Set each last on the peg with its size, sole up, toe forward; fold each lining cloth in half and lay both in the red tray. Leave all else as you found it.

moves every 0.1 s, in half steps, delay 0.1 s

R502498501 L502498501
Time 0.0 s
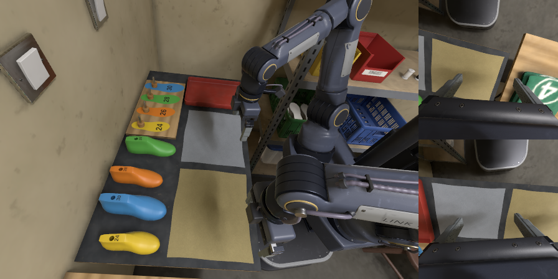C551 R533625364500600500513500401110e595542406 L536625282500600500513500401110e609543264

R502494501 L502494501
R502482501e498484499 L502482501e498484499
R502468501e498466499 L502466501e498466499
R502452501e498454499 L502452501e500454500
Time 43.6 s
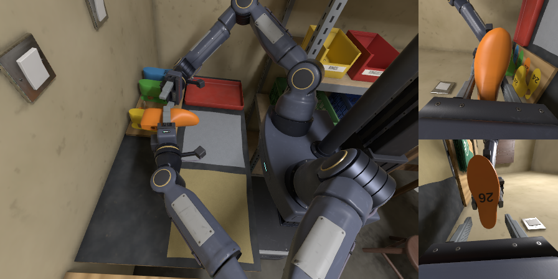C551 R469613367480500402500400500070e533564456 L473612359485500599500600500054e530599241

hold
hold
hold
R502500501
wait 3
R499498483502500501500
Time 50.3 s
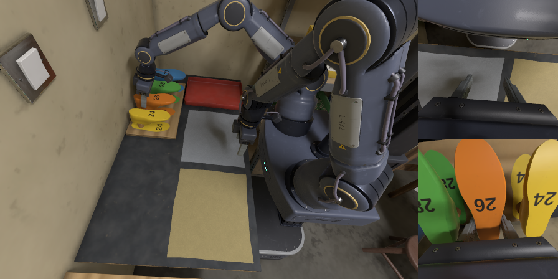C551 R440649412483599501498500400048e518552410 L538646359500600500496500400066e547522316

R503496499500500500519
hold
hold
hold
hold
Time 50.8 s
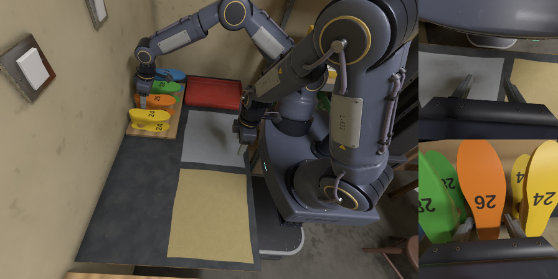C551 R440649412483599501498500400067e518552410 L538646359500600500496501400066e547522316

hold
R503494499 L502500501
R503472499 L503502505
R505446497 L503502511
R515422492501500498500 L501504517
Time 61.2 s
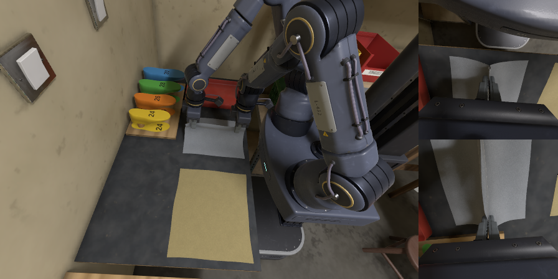C551 R494651385500600500496500400002e538529399 L538651384500600500496500400003e546530336

R503416539509500499500 L503418539507498498500
R502434568515500500500 L501434570513498498500
R501450597519498500500 L500452599519500500500
R503466612521498498500 L502468614521500500500
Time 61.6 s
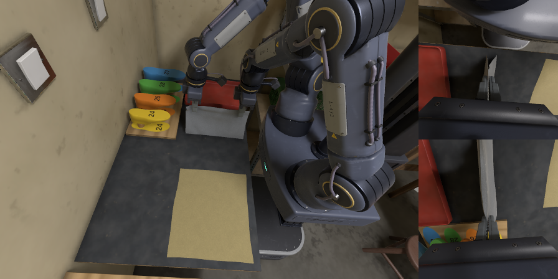C551 R494632396500600507496507400002e551520405 L538632394501600506497506400003e549526331

R503476618523500499500 L503476618523498499500e487524540
R500476620525500500500 L502476620525498500500
R501478618525500500500 L501480616523498499500
R503484612521498498500 L503486612521500500500
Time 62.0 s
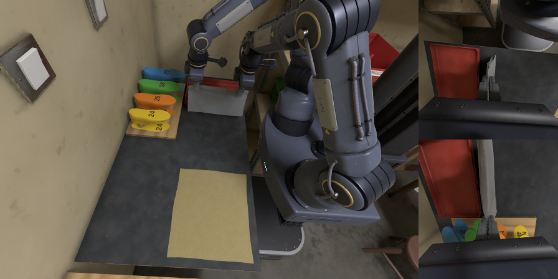C551 R494628417501598520497520402002e553519409 L539628416501598520497520402003e548529337

R502490595517498499500 L503492597516500501500
R501494584515500500500 L502494587515500500500
R501498576512500502500 L501498576513500500500
R503500576512500502500 L501502576513500500500
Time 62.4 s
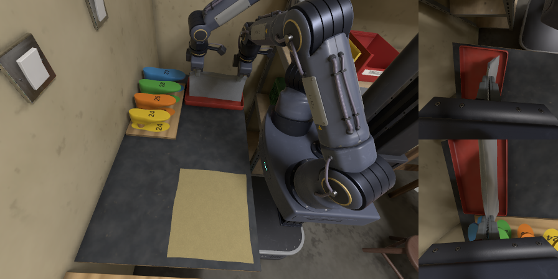C551 R494625438502595532498532405002e553520412 L539626437501595531498531405003e548536348

R503502576511500499500 L503504576512500502500
R501502576511500499500 L503504576510500501500
R501504576510500501500 L501504576510500501500
R502504574510500501500 L502504574511500499500
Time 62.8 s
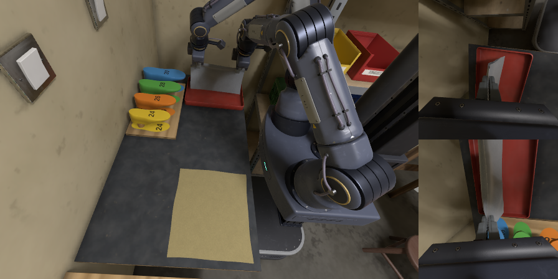C551 R494626455502592539498539408002e551521415 L539626453501592538497538408003e549545358

R504502568508500500500 L502502568510500501500
R503500556508500500500 L503502556508500500500
R502498532 L502500532
hold
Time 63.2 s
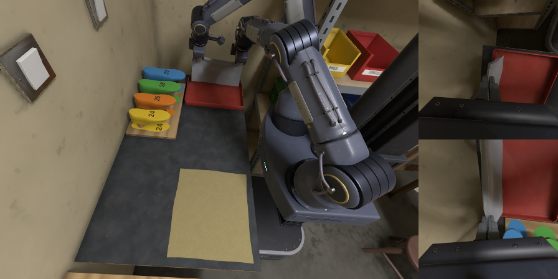C551 R495627470501590544497544410002e548523419 L539627468501590544498544410003e551555367

hold
hold
hold
hold
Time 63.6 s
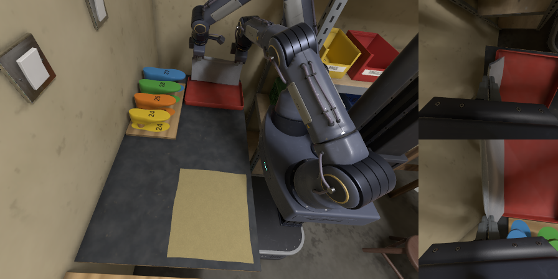C551 R495627471501589545497545411002e548523419 L539627469501589545498545411003e552556368

hold
R501500496 L503496499
hold
hold
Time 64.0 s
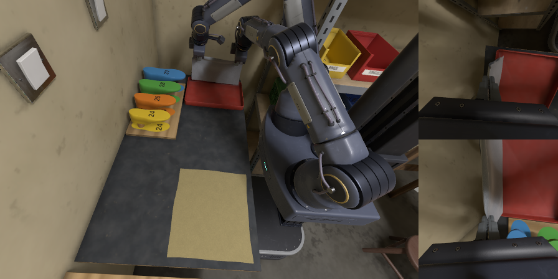C551 R495627471501589545497545411002e548524419 L539627469501589545498545411003e552556368

hold
hold
R503496499
hold
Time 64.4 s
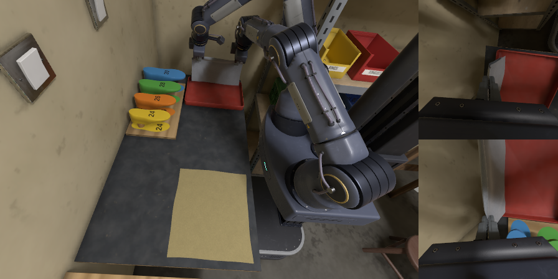C551 R494627471501589545497545411002e548524419 L539627469501589545498545411003e552556368

hold
hold
hold
hold
